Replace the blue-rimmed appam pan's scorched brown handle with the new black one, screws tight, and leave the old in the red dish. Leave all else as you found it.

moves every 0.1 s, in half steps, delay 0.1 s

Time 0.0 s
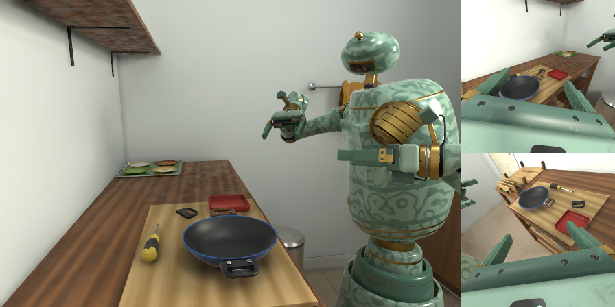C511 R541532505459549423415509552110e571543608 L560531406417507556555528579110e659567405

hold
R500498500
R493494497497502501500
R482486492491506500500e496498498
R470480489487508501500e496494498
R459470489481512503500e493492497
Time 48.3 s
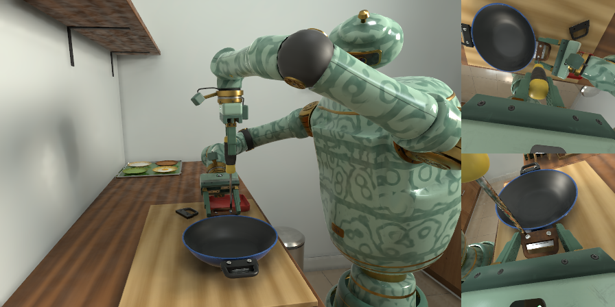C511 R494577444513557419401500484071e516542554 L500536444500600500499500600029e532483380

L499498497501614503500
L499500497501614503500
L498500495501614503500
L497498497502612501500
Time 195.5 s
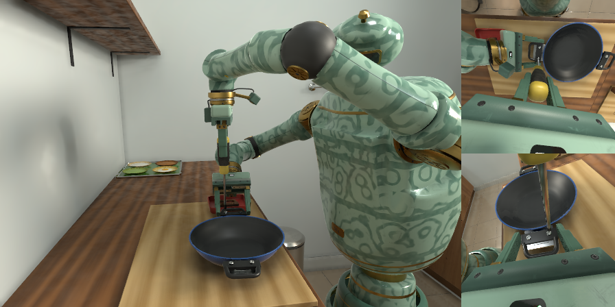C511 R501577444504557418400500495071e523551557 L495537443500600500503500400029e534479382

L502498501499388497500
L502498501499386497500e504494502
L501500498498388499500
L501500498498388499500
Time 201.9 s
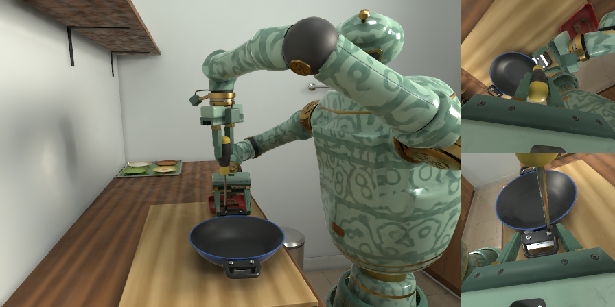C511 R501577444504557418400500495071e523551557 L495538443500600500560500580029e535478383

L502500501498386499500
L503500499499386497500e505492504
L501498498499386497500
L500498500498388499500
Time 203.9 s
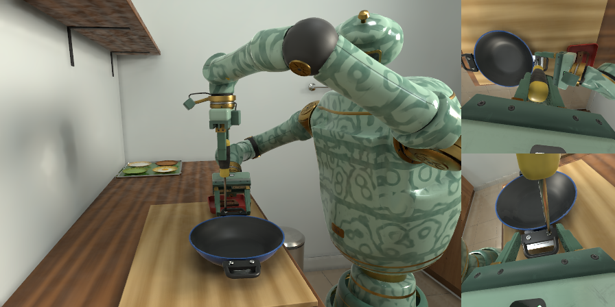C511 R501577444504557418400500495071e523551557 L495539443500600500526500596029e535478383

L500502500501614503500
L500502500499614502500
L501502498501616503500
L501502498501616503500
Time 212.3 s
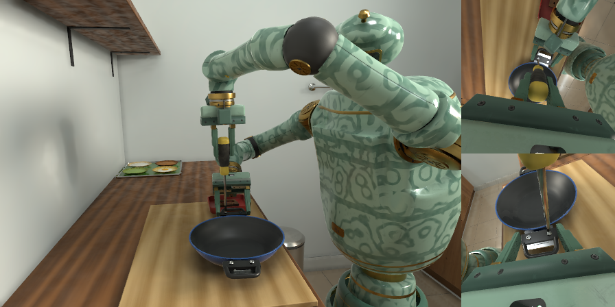C511 R501577444504557418400500495071e523551557 L495538443500600500596500528029e535478383

L503498499498388499500
L501498498498388499500
L500500500499388497500
L502500501499386497500
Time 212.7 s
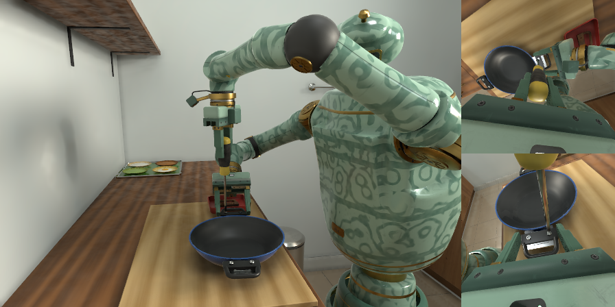C511 R501577444504557418400500495071e523551557 L495538443500600500542500591029e536477383

L502500501499386497500
L502498501498386499500
L502500501498388499500
L502500501499388497500e506490507
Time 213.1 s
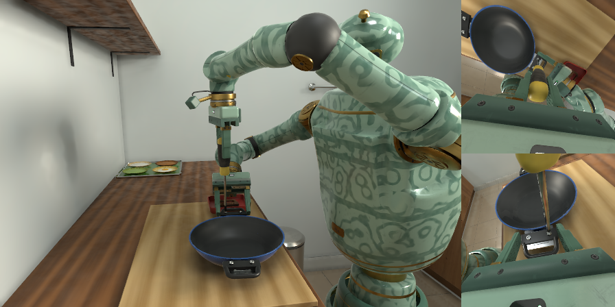C511 R501577444504557418400500495071e523551557 L495538443500600500457500590029e536476384

L502498501499386497500
L500498500499388497500
L501500498499396497500
L503506499498434499500
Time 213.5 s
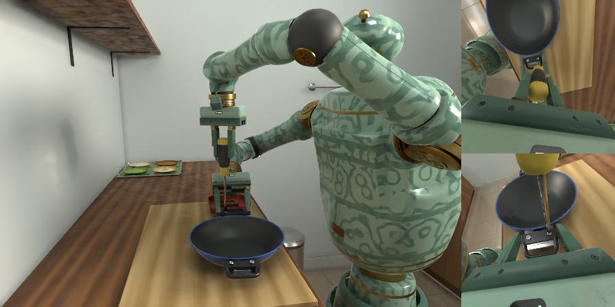C511 R501577444504557418400500495071e523551557 L495538443500600500404500527029e537474385

L502510501498484499500
L500508500500542500500
L500504500502584501500
L501504498502602501500
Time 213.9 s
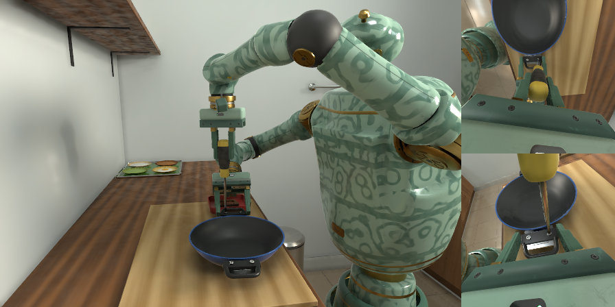C511 R501577444504557418400500495071e523551557 L495540443500600500405500531029e537474385

L503504499501606503500
L503504499501608503500
L501504498502606501500
L501504498502606501500
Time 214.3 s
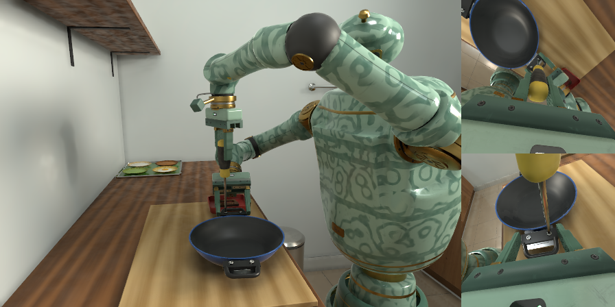C511 R501577444504557418400500495071e523551557 L495540443500600500455500589029e536476384

L500504500501606503500
L502504501501606503500
L501504498501608503500
L501504498501608503500
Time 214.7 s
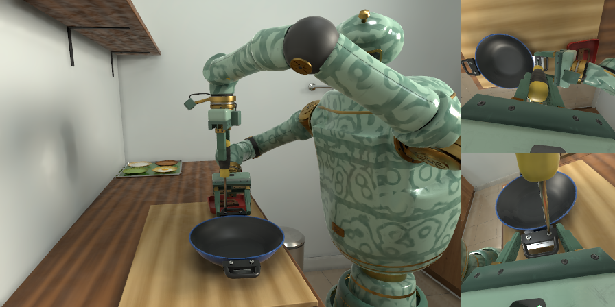C511 R501577444504557418400500495071e523551557 L495540443500600500532500595029e535477383

L501504498501608503500
L500504500499606502500
L500504500499600502500
L501504498499564502500
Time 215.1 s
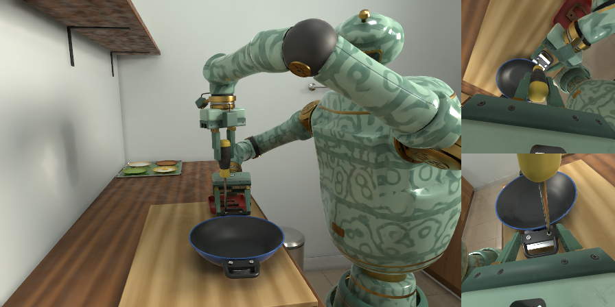C511 R501577444504557418400500495071e523551557 L495540443500600500589500545029e535478383

L501504498500528500500
hold
hold
R501500498500498500517 L501502498499496502500
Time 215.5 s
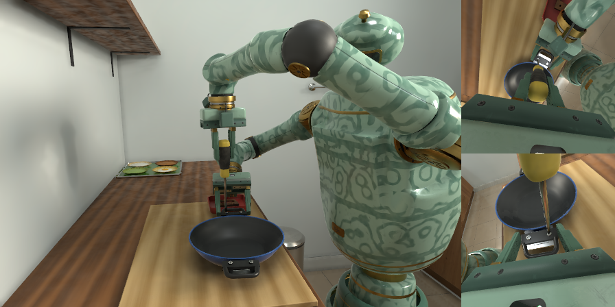C511 R501577444504557418400500495071e523551557 L495540443500600500596499528029e534479383

L501500498500490500500
L501492498500492500500
R502498501 L501484498
R501492507 L501478498499502502500
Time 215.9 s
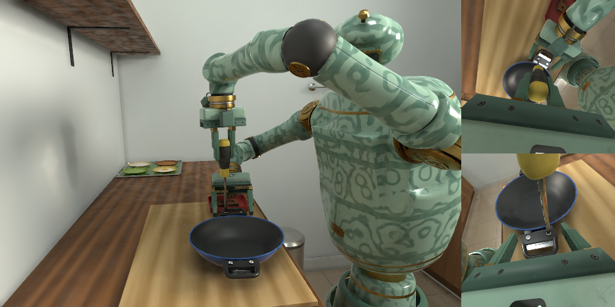C511 R501577443504557418400500495088e523551557 L495539443500600500594500533029e535479382

R500486515 L502478496498510504500
R499472528 L501478487500530509500
R499456539 L500478476502552516500
R498438534494498499500 L500484465506576522500
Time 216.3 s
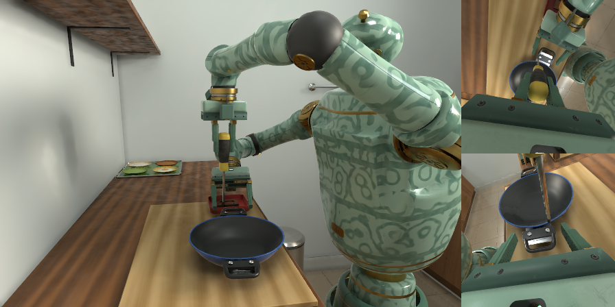C511 R500572448504557418400500495088e524548559 L495534441495600501598505517029e536476381

R494426524487496499500 L500490459508594527500e522502414
R489420500477492497500 L502494455514604528500e526514400
R487418475467490495500 L506494457517604525500
R483418458461488494500 L507494459522600520500
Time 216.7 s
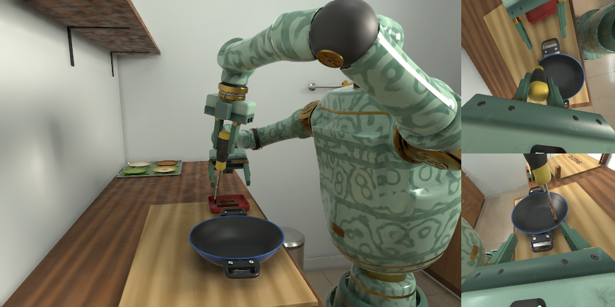C511 R499556451509546412400501491088e526543564 L495532432482597517582525449029e541476363

R484420452459488493500 L509494465521590516500
R485424454459488493500 L507496475517568512500
R486432461461490494500 L505496485510542507500
R490450472471492496500 L504496495506520502500
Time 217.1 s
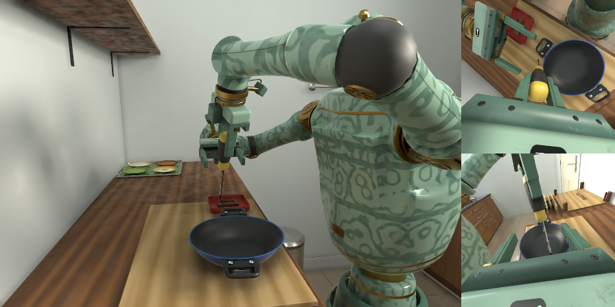C511 R496539441519518404402501481088e521550555 L497532426489591540537541417029e545487346

R494470480482496497500 L503498499502506501500
R498484490490498498500
hold
hold
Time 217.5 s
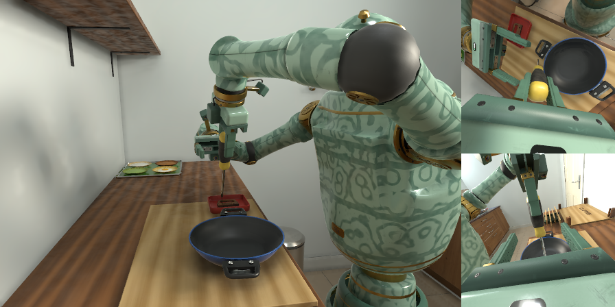C511 R494533438523506403403501477088e519555549 L497532425491590542532542415029e545489344

hold
hold
R504498491500500500474
R505496483
R506494470502500501500
